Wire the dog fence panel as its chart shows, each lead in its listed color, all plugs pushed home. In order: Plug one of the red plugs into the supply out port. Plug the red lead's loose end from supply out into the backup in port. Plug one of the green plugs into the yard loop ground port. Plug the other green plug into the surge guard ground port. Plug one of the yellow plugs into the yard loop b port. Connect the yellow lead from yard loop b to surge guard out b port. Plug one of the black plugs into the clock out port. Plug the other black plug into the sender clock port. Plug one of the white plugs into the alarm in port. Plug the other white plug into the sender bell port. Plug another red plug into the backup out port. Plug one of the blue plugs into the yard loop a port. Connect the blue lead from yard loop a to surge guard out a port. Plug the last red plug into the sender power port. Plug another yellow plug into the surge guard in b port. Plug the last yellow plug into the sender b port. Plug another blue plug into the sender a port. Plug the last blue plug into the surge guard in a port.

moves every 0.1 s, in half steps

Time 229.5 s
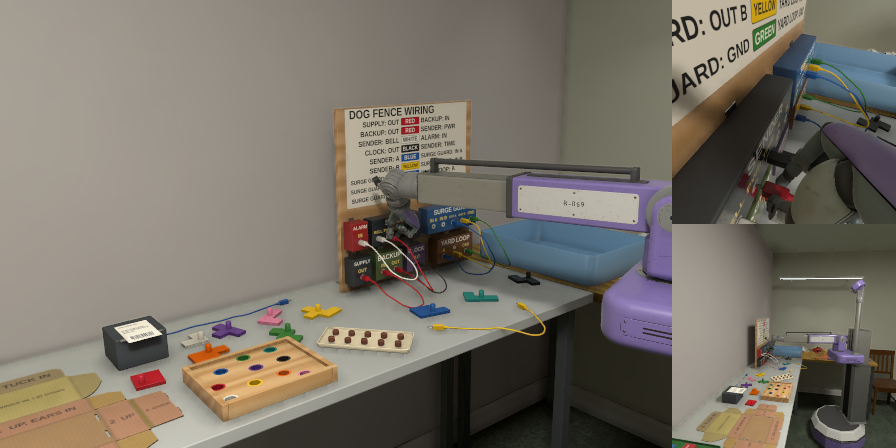C513 R539613700461586533581515556000t515537621i516561622m507532572r492529565l483530557e556567647

Rt502509497i501491498m500500499l501500501
Rt503510496i502489497r500500498
Rt503517493i503481494
R499498502t505527487i505472489
R498498503499502502500t505529484i506469487
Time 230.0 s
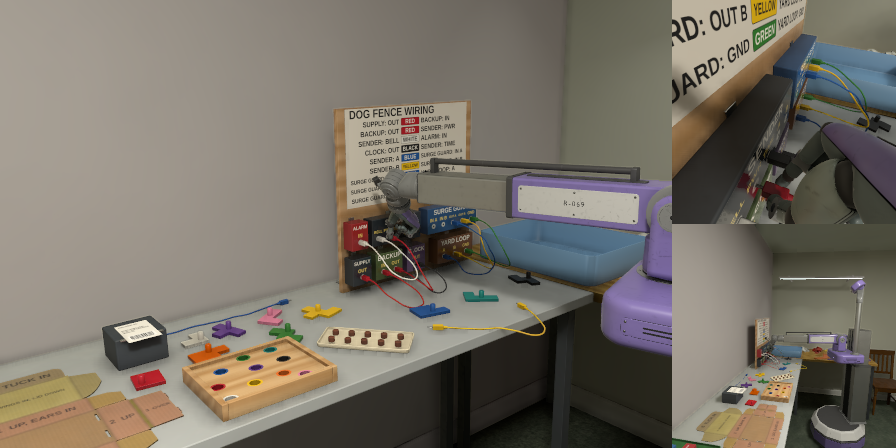C513 R539613700461586533581515556000t515538621i516560622m507533571r492529565l483530558e556567647

R498496503t505527486i505472489m500500499l501501500
R497498505502504501500t505529484i506469487
R491498507502506501500m500500499
R489500507500508500500i506470487r500500498
R486500508500508500500
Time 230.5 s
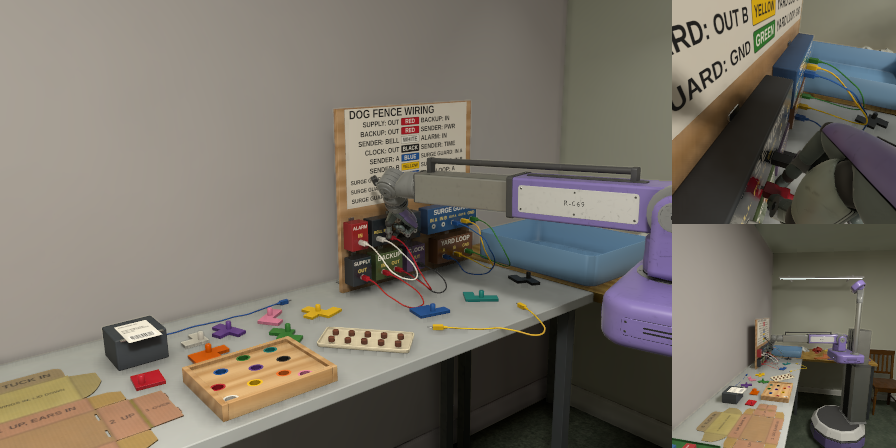C513 R538613701462586535584516552000t515539621i516560622m507533570r492529564l483531557e554567649

R483502509500508500500
R482502510500508500500
R480502509500506500500t507526486
R478502513502504501500
R479504511t507525486
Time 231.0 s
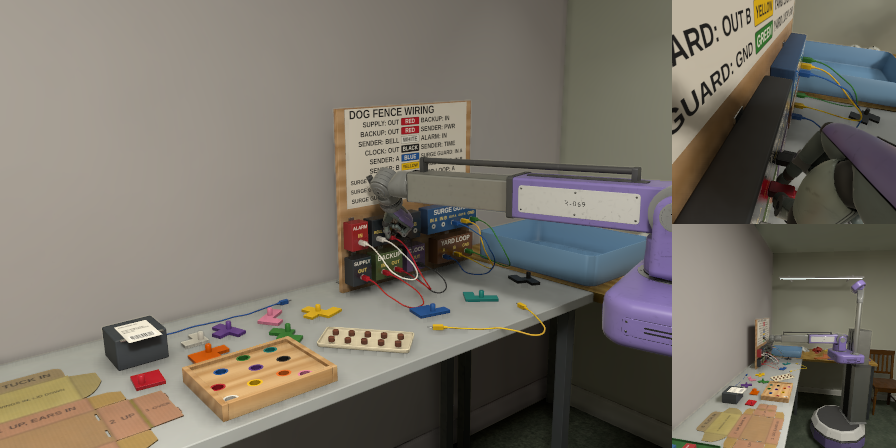C513 R536613702465586538587515547000t511543619i515564622m507533570r492529564l483531557e549567651

R482504510
hold
hold
hold
R496502502t505512495i503481495r500500499
R502502497t500499500i500499500r500500501l500500501
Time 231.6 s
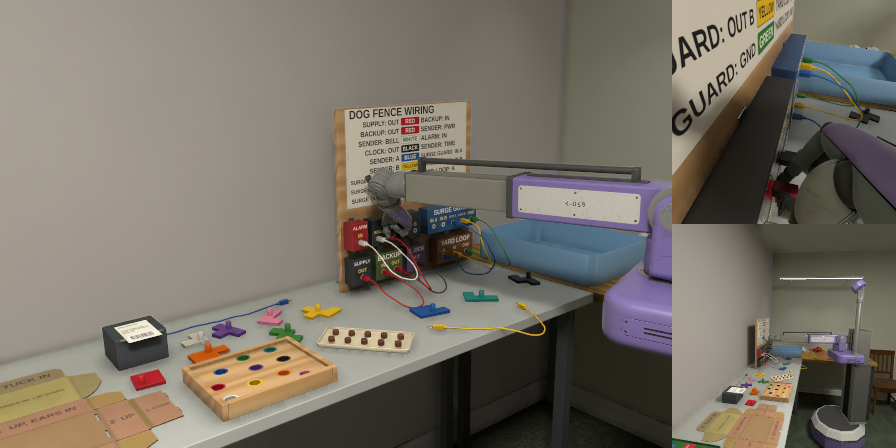C513 R535613702465586538587515546000t508544618i515565623m507533570r492529564l483531557e548567651

R504502498i500501500r499500500l499500500
R502502497t500499500r500500499l500500499
R502500497r500500499l501500500
R505496496t500499500i500501500l501500500
R507488492t500496500i500503500
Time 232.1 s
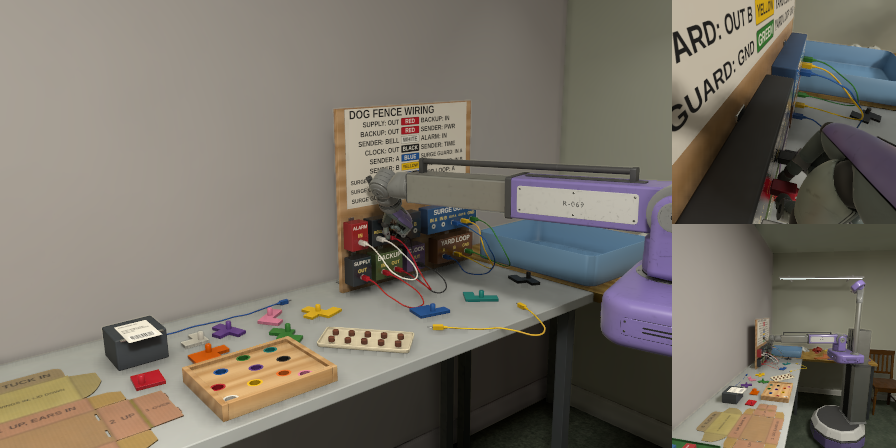C513 R535613702464585538587515547000t508542618i515568623m507533570r492529564l483531556e549567650

R510480487
R524480472t500498500
R540484456
R562492439500502500500t502495502i499500500m500500503r500500503l500499504
R577500430501506498500t504492503i500499500m500501510l500500504
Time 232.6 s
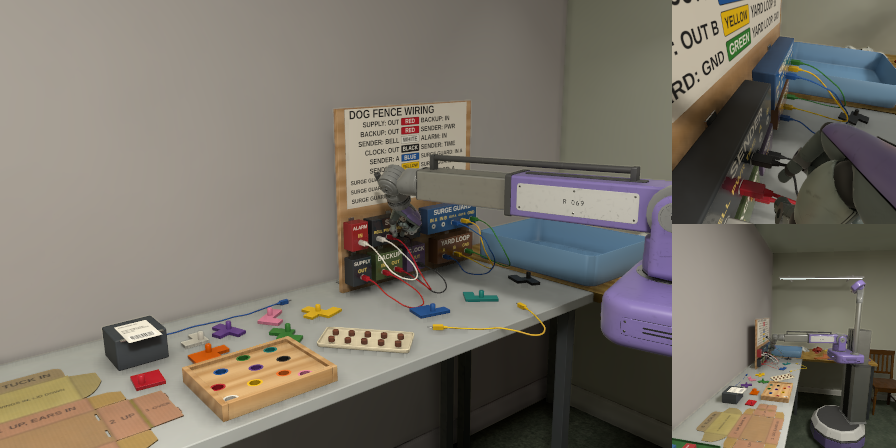C513 R543610694464585538587516547000t509538619i515570623m507533571r492529565l483531557e557564642

R586512426502510497500t505492503i500498500m500501507r499501509l500501509
R592520429504516498500t504494502i500497500m500500507l500501506
R595528436505518496500i500497500m499503508r499501504l501500506
R594534440505518496500r500501503l500500505
R594542444504518493500t501499500r500501503
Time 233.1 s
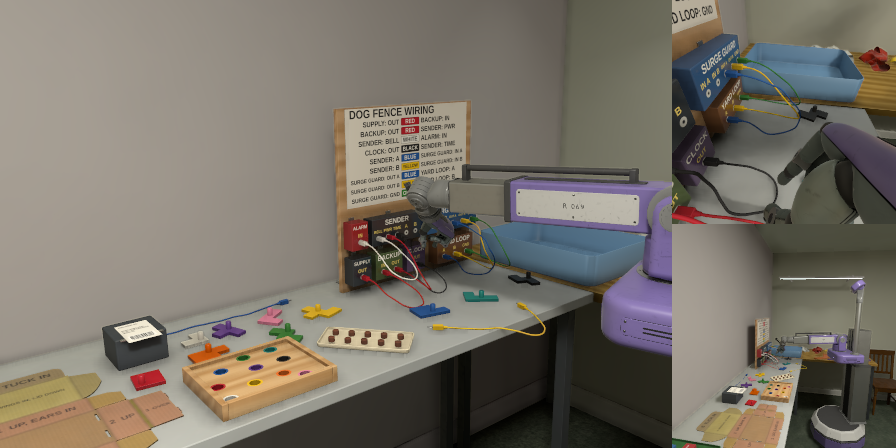C513 R565615677471584545592512537007t514529622i515567623m506535584r491530575l482531567e574570625

R595546447504520493500m500501502r500501503
R595550450503520495500l500501502
R594552452503520495500
R594556456503518495500m500500501
R590558458504518493500l500501501
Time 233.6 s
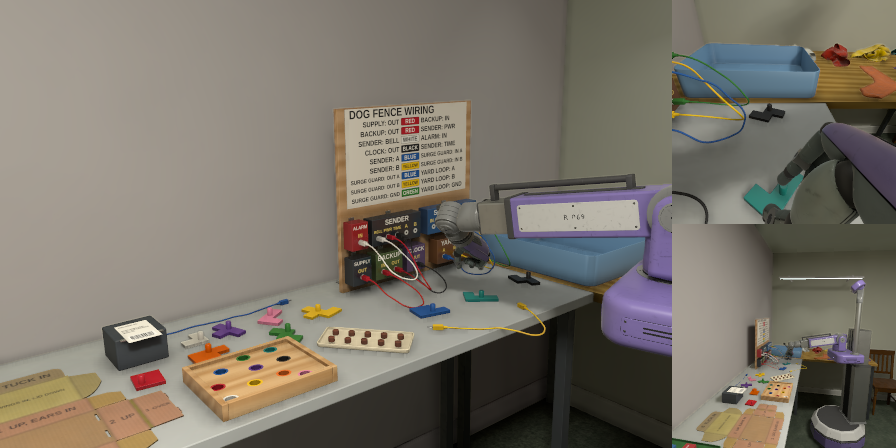C513 R589628665483584552597507522008t515529622i515566623m506536586r491531578l482531570e590582613

R584556462503518495500
R575552464503516495500
R560544470500510496500
R544532477499506497500
R523518488
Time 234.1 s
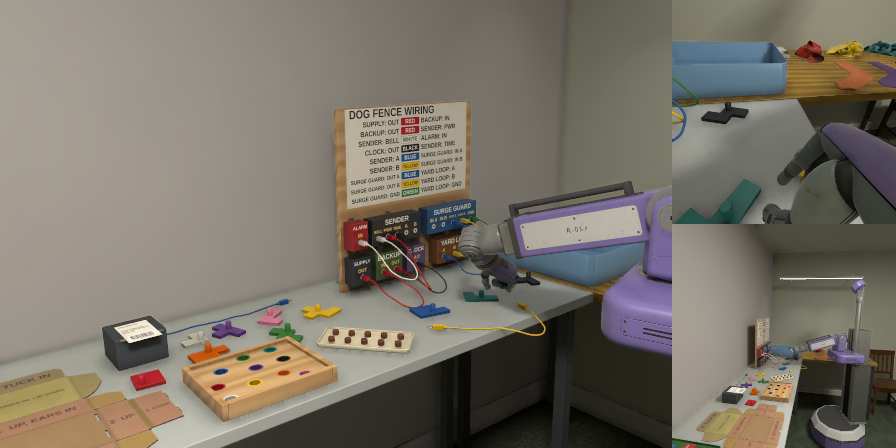C513 R606640657491583556599503512007t515529622i515566623m506536587r491531578l482532570e601593606

R509506496
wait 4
R500500500
hold
hold
hold
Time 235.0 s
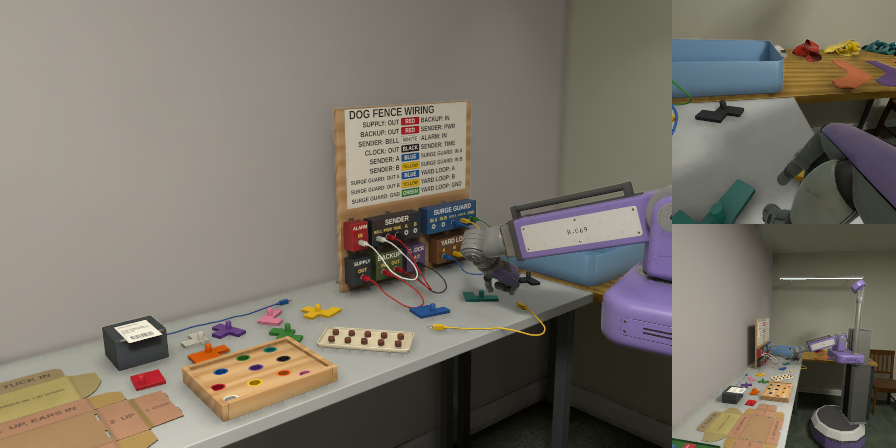C513 R607641656491583555599503511007t515529622i515566623m506536587r491531578l482532570e601593606

B496499500
B484498500
B471496500
B467495500
B475496500
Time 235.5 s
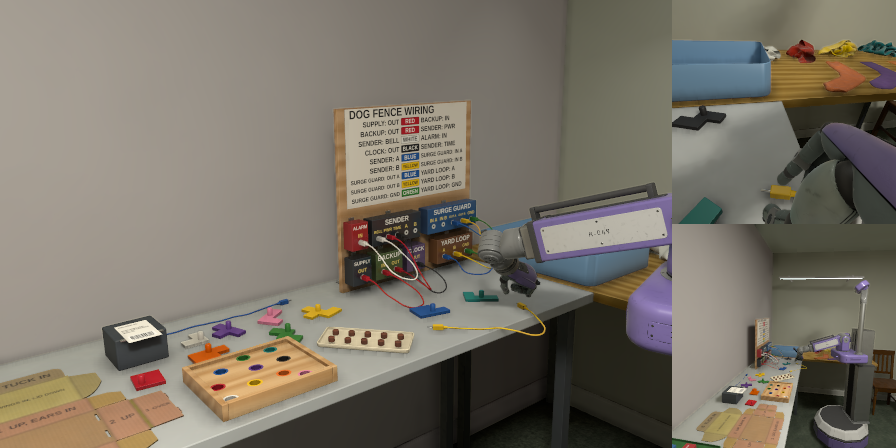C513 R618641650491583555599503511007t515529622i515566623m506536587r491531578l482532570e611593600

B489498500
hold
hold
hold
hold
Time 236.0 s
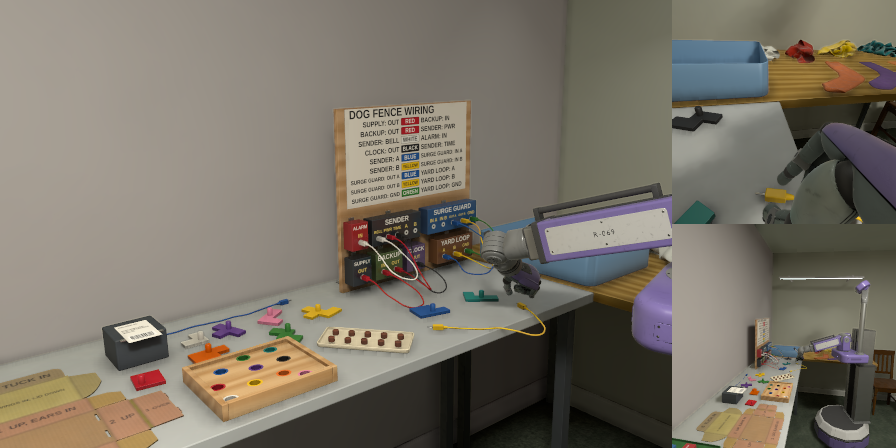C513 R618641649491583555599503511007t515529622i515566623m506536587r491531578l482532570e613593599

R516512505
R526526511500498500500
R531538511
R521542508500498500500
R514538504
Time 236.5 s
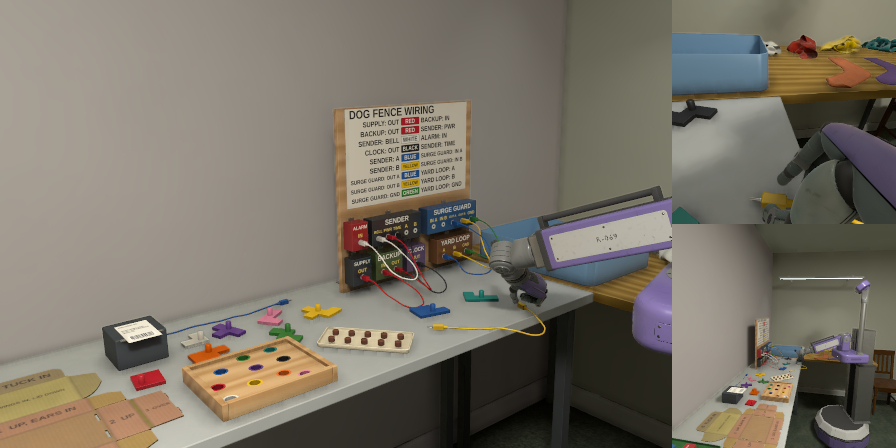C513 R623649651491583555599503512007t515529622i515566623m506536587r491531578l482532570e617599600

R506528501
R503514499
R500504500
hold
Rt500503500i501496499
Rt500505500i501495499
Ri500498500
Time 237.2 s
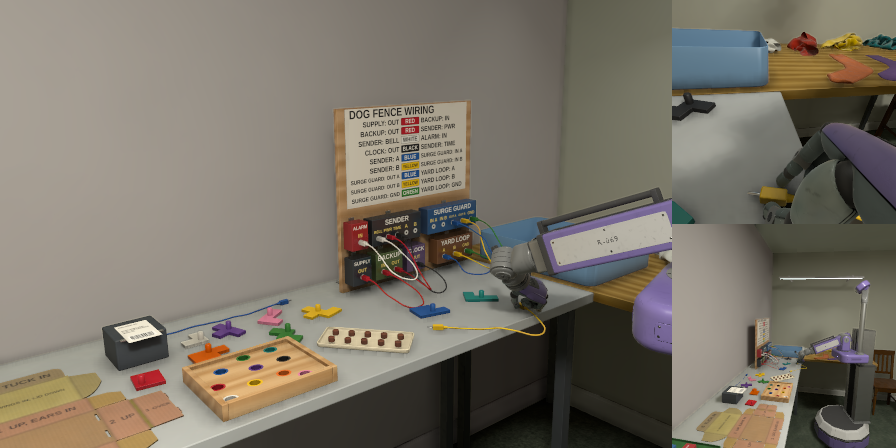C513 R624652651491583555599503512003t515531622i516563622m506536587r491531578l482532570e617602601

Rt499504500i499502501
Rt500504500
Rt499504500i500498500
Rt500504500i501496499
Rt500504500i501495499
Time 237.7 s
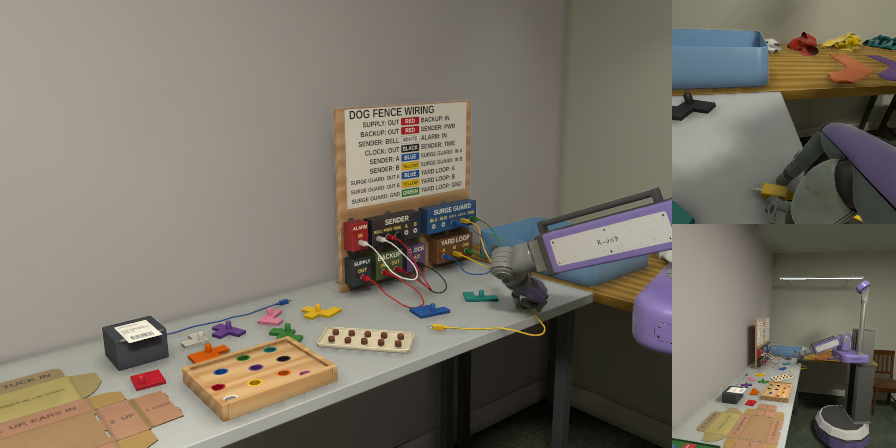C513 R624652651491583555599503512000t515537622i516563622m506536587r491531578l482532570e617602601

Rt500502499i500499500
Rt501509496i501493498m500499498r500499498l501500499
Rt501514494i502486497m500498496r500499496l502499496
Rt500508497i501491498m500498496
Rt500505498i501494499m500498496r500499496l502499496
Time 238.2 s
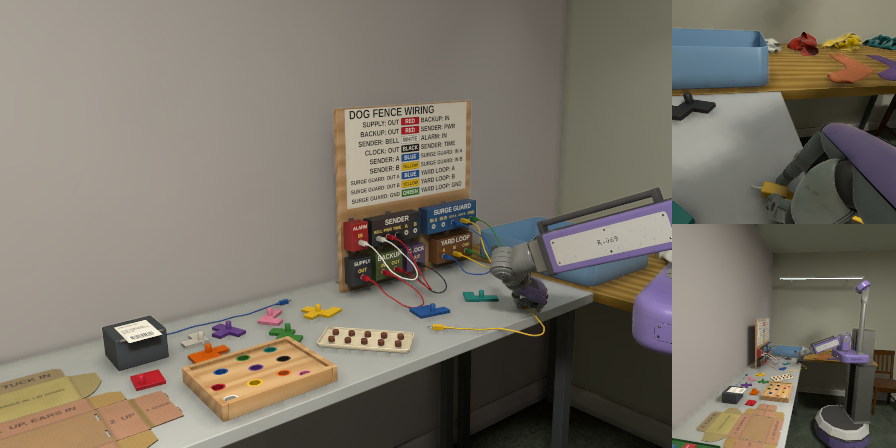C513 R624652651491583555599503512000t516538622i516561622m506535584r492531575l483531567e617602601

Rm501498496r500499496l501499496
Rm501498496r500499496l501499496
Rm500499496r500499496l501500497
Rt500507498m500499496r500499496l501500498
hold
R500490500m500499496r500500496l500501499
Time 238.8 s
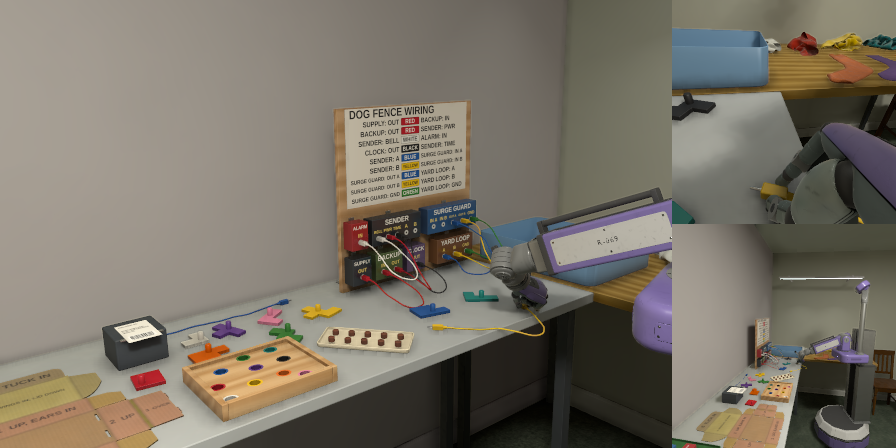C513 R624652651491583555599503512000t516537622i516561622m507532578r492529569l484530561e617602601

R501478503
R498460511
R495446520t501507497m500501498r500500497
R489426533500496500500
R485410545500492500500t501508497i501494499m500501498l501500500
